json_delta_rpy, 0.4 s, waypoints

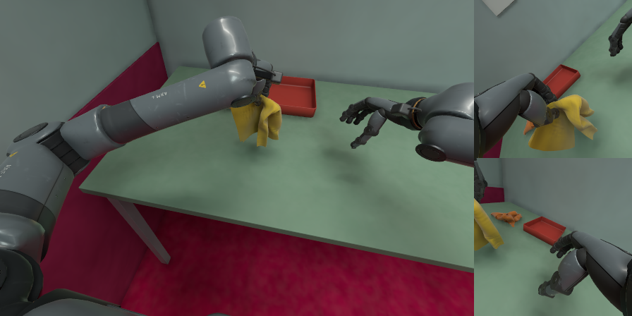R 620 -181 148, 5 38 -92, 98 17 13, 70, tips 17 3 124, 27 90 125, 6 90 125, -16 90 121. L 619 68 206, 15 -5 -99, -96 22 -16, 1, tips 16 -39 122, 24 -56 124, 6 -57 124, -13 -51 121. Base. Head 13 49. Camera 127 17 534, 64 14 -75, 22 -98 0

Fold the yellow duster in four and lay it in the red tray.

{"right": {"position": {"x": 2.8, "y": 39.1, "z": 28.8}, "rotation": {"roll": 14.6, "pitch": 1.5, "yaw": -2.0}, "thumb": {"thumb_x": 0.1, "thumb_y": 0.0, "thumb_z": 0.0}, "index": {"index_x": -0.5, "index_y": 0.3, "index_z": 0.0}, "middle": {"middle_x": 0.0, "middle_y": 0.3, "middle_z": 0.0}, "ring": {"ring_x": 0.2, "ring_y": -0.3, "ring_z": 0.0}}, "left": {"position": {"x": 2.9, "y": -3.0, "z": 0.7}, "rotation": {"roll": 0.4, "pitch": 0.6, "yaw": 5.9}, "grip": 0.00, "thumb": {"thumb_x": 2.7, "thumb_y": -13.7, "thumb_z": -5.0}, "index": {"index_x": -1.0, "index_y": 9.8, "index_z": -3.9}, "middle": {"middle_x": 0.0, "middle_y": 5.3, "middle_z": -2.0}, "ring": {"ring_x": -0.1, "ring_y": 0.1, "ring_z": 0.0}}}
